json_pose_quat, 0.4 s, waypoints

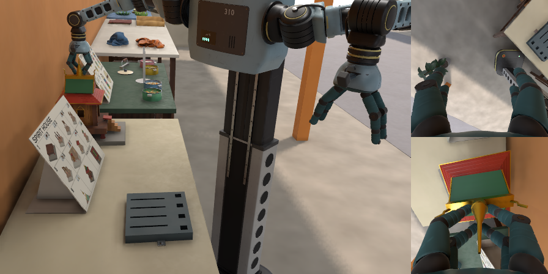R 146 -747 1047, 0 0 -100, 66 -75 0, 22, tips 18 -19 131, 19 20 131, -19 7 127, -19 -7 127. L 302 504 1216, 0 0 -100, 0 -100 0, 112, tips 19 66 131, 19 -66 131, -19 -66 131, -19 66 131. Base. Camera 1070 760 1500, -70 -58 -40, -66 75 6
{"right": {"position": [0.146, -0.747, 1.047], "rotation": [0.000, -0.936, -0.352, 0.001], "gripper": 0.022, "thumb": [0.018, -0.019, 0.131], "index": [0.019, 0.020, 0.131], "middle": [-0.019, 0.007, 0.127], "ring": [-0.019, -0.007, 0.127]}, "left": {"position": [0.302, 0.504, 1.216], "rotation": [0.000, 1.000, 0.000, -0.001], "gripper": 0.112, "thumb": [0.019, 0.066, 0.131], "index": [0.019, -0.066, 0.131], "middle": [-0.019, -0.066, 0.131], "ring": [-0.019, 0.066, 0.131]}, "base": [0.000, 0.000, 0.000]}

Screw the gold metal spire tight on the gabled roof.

{"right": {"position": [0.142, -0.735, 1.046], "rotation": [0.001, -1.000, 0.004, 0.001], "gripper": 0.008, "thumb": [0.019, -0.009, 0.128], "index": [0.019, 0.004, 0.126], "middle": [-0.019, 0.004, 0.126], "ring": [-0.019, -0.005, 0.127]}, "left": {"position": [0.303, 0.504, 1.217]}}
